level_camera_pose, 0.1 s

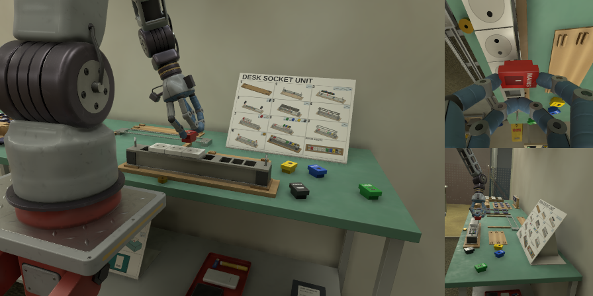R -70 191 770, 41 90 -16, 36 0 93, 42, tips 18 -29 146, 18 29 146, -18 4 146, -18 -6 146. Base. Camera 322, 1 30 95, 100 -4 0
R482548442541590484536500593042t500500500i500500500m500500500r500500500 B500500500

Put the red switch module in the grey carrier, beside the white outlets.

R466547444541590487531500595027t500519494i500473491m500473484r500526485
